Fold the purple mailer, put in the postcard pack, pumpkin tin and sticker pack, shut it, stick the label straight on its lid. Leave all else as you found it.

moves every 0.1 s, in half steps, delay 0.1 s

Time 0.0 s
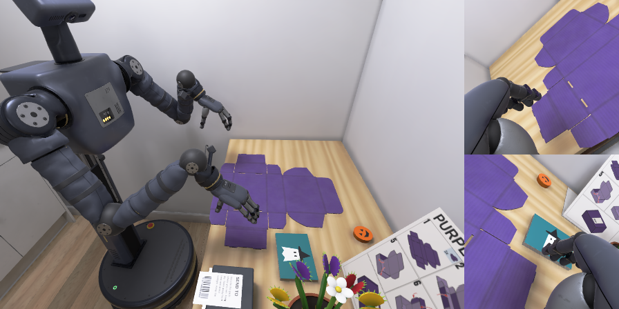C535 R497637364500600500598500481096t515488623i521606624m504606625r487607622l472604602e406630355 L477613460500600500402500518096t515512623i521394624m504394625r487393622l472396602e429622515

hold
R500494500 L500494500
R500480500e502482499 L500480500e502482499
R500462500e500464500 L500462500e502464499
R500452500e500454500 L500452500e502454499
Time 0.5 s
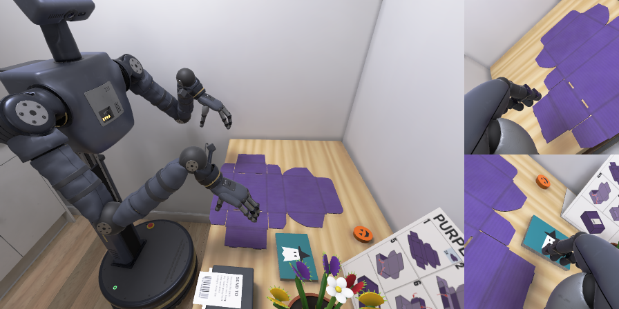C535 R497634364500600500598500481096t515488623i521606624m504606625r487607622l472604602e406628355 L477610460500600500402500518096t515512623i521394624m504394625r487393622l472396602e430621515

R498454501e500456500 L498454501e502456499
R500462500e498460501 L500462500e496460502
R500478500e496472500 L500478500e491472504
hold
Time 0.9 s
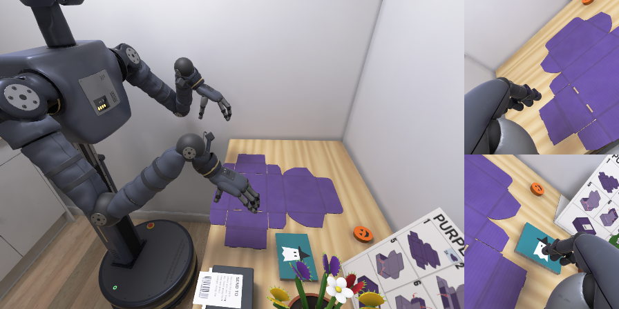C535 R497625364500600500598500481096t515488623i521606624m504606625r487607622l472604602e406619355 L477600460500600500402500518096t515512623i521394624m504394625r487393622l472396602e430611514

hold
hold
hold
hold
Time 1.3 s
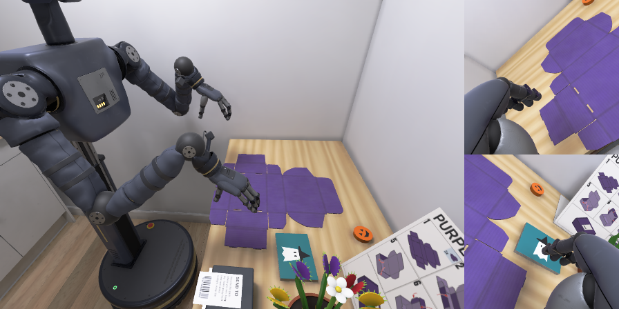C535 R497625364500600500598500481096t515488623i521606624m504606625r487607622l472604602e406618355 L477601460500600500402500518096t515512623i521394624m504394625r487393622l472396602e429610515

Lm500502500
Li498500500m500519499r500511501l500502501
Li496500500m500544485r500542494l502524507
Li495500500m501555462r502563467l506554496
Lm502540457r503550448l507561468
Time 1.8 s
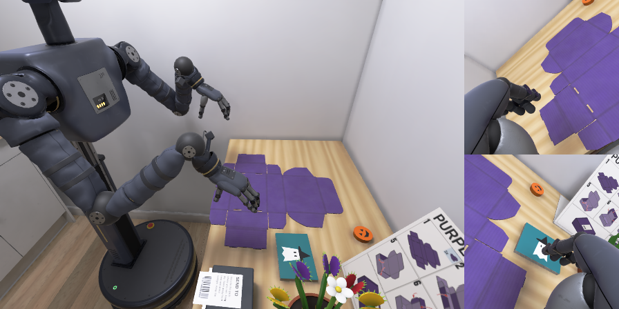C535 R497625364500600500598500481096t515488623i521606624m504606625r487607622l472604602e406618355 L477600460500600500402500518092t515512623i519394624m504417622r487410622l472403606e429610515

Li498500500m502517469l505538455
Lm501504488l501511465
Lm500501494l500500486
Lm500500495r500499495l501500495
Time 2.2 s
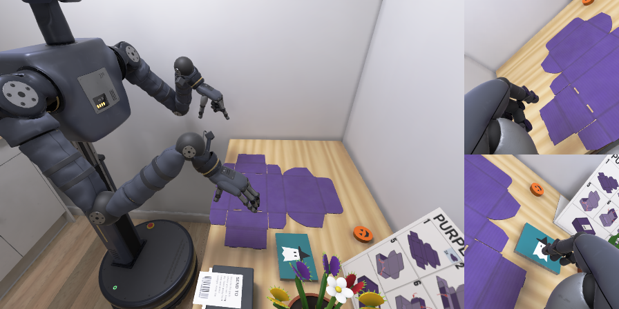C535 R497625364500600500598500481096t515488623i521606624m504606625r487607622l472604602e406618355 L477600460500600500402500518072t515512623i516395624m506456579r490460571l479462566e429610515

Rm500498500 Ll501499497
Ri498500500m500481499r500489501l500498501 Ll500499497
Ri496500500m500456485r500458494l502476507 Lr500500499l500499499
Ri495500500m502445462r502437467l506446496
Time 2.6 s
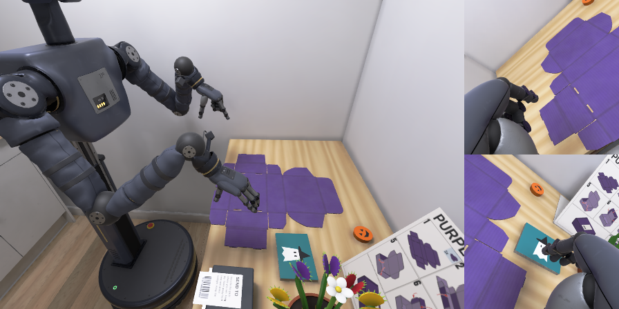C535 R497625364500600500598500481096t515488623i521606624m504600625r487604622l472604603e406618355 L477600460500600500402500518072t515512623i515394624m506456574r490459566l479461560e429610515

Rm502460457r503450448l507439468
Ri498500500m502483469l505462455
Rl501489465
Rm500499494l500500486
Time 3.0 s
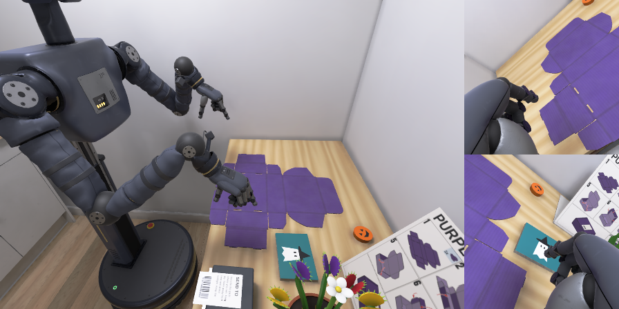C535 R497625364500600500598500481072t515488623i516604624m506544582r490540575l479538577e406618355 L477600460500600500402500518072t515512623i515394624m506456574r490459566l479461560e429610515

Rm500500496r500501495l501500495
R497502499500498500500l501501497
R484506498501490497500r500500498l501500498
R462510497502480495500r500500499l500501499
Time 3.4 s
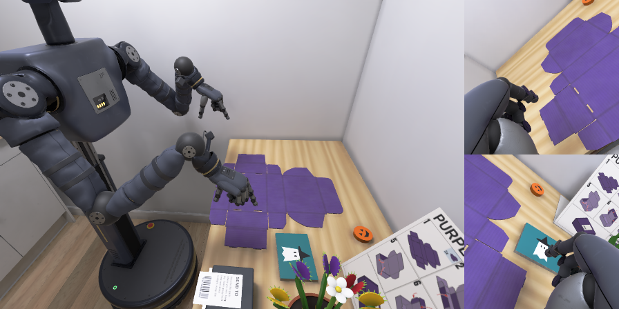C535 R497625364500600500598500482072t515488623i515606624m506544575r490540567l479538561e406618355 L477600460500600500402500518072t515512623i515394624m506456574r490459566l479461560e429610515

R437512497504468489500
R421508500502458486500
R413498506501454482500
R416490513501458482500
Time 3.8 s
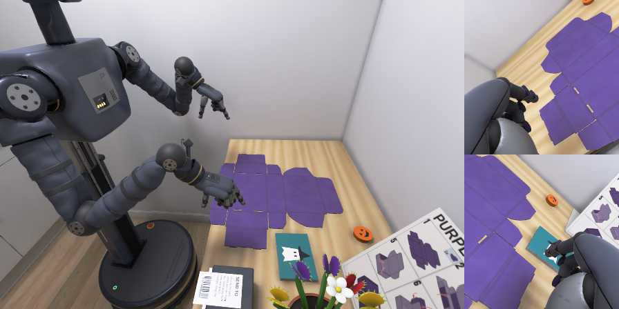C535 R485627364507600502600493504072t515488623i515606624m506544575r490540566l479539560e391621348 L477600460500600500402500518072t515512623i515394624m506456574r490459566l479461560e429610515

R431488518501466487500
R456490513499478492500e454498485
R481496506
R496500502500498500500
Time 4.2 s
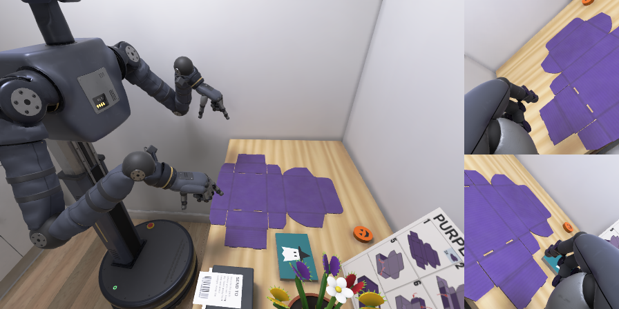C535 R471624367517599504594483528072t515488623i515606624m506544575r490540566l479539560e375622341 L477600460500600500402500518072t515512623i515394624m506456574r490459566l479461560e429610515

hold
hold
hold
L503504497500504500500
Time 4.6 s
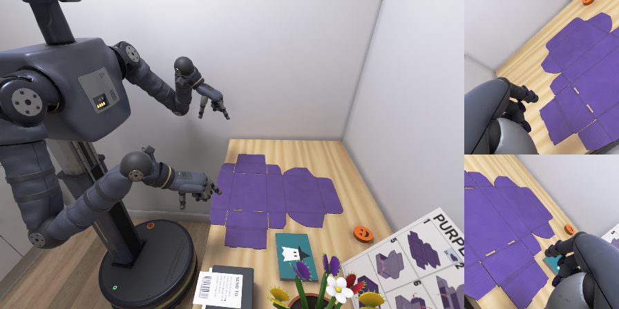C535 R471624367517598505594483529072t515488623i515606624m506544575r490540566l479539560e374622341 L477600460500600500402500518072t515512623i515394624m506456574r490459566l479461560e429610515

L507516486497514499500e486512493
L515532474497526497500e468524488
L521548464494536496500e452532482
L524562461492542492500e439536481
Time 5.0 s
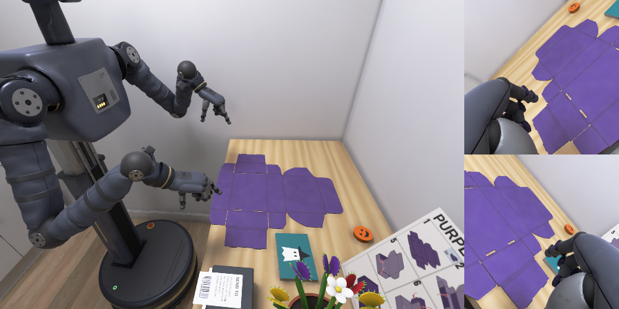C535 R471624367517598505594483529072t515488623i515606624m506544575r490540566l479539560e375622341 L480605457501600498405501531072t515512623i515394624m506456574r490459566l479461560e426612514

L524568465492542486500e430536481
L522568471492538482500e427532480
L518562481492528482500e435526481
L512548488495518485500e450518487
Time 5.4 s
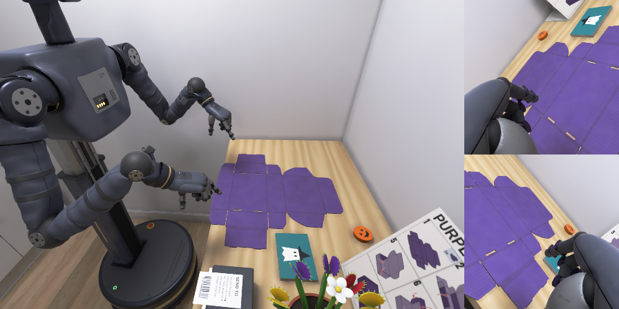C535 R471624367517599505594483529072t515488623i515606624m506544575r490540566l479539560e374622341 L485619449509599492419512557072t515512623i515394624m506456574r490459566l479461560e413619509

L506528495498510490500e470510492
L504510498
hold
L500500500
